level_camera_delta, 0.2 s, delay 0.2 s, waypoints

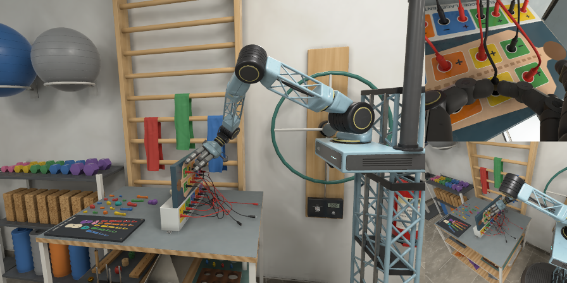R -103 342 1364, -69 68 -25, -9 -42 -90, 4, tips 0 -16 159, 30 94 176, 0 11 161, -30 94 176. Camera 1394, -1 15 99, 100 4 0

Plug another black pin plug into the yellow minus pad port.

R497499497501497502496t500518487i500500500m500473480r500500500
